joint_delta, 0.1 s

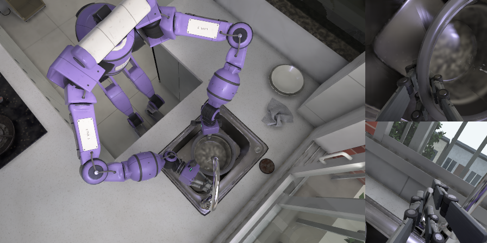R joints 83 55 -86 94 -41 -56 -73, 774 -76 929, 97 25 0, 24 -92 30, 10. L joints 115 61 -115 109 -110 42 -41, 570 112 799, 21 -12 -97, 80 -55 24, 10. Torso joints 426. Camera 681 -185 1984, -22 20 -95, 69 72 0

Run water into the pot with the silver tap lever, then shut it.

R468489499489422463537490 L500503501506488499510490
